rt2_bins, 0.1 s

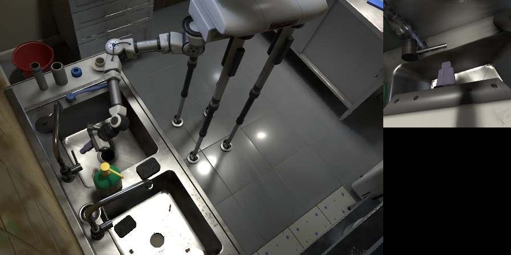R 848 258 273, 79 6 -61, 8 -100 0, 0. Base. Camera 831 927 1629, -32 -40 -86, -91 39 15

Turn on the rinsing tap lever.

0 128 128 128 128 128 128 252 128 128 128
